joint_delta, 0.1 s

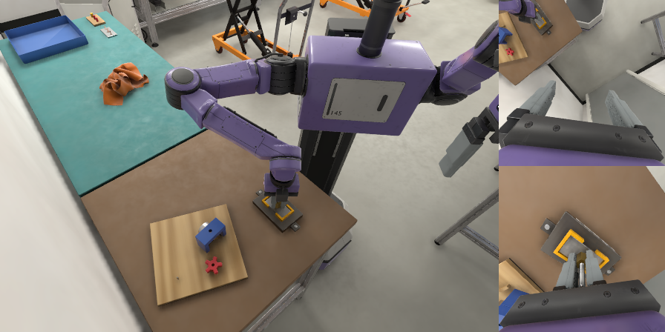R joints 107 67 62 135 -66 -92 89, 362 -217 43, 0 0 -100, -9 100 0, 19. L joints 144 -9 29 33 48 -146 84, 530 63 460, 0 0 -100, 0 100 0, 94. Torso joints 736. Base. Camera 825 -265 787, -63 -6 -78, -10 100 1

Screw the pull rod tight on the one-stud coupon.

R513498485500499509850481 L502501499506495508494500 T501 B500500500
